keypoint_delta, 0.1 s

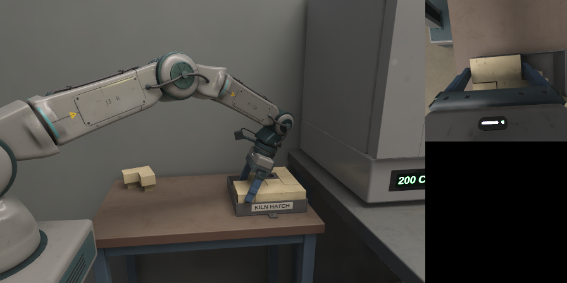R 88 389 832, -41 91 -4, -8 0 100, 110. Base. Camera 1250, -1 28 96, 100 3 0

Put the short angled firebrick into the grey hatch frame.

R502494499501500501501500501 B500500500
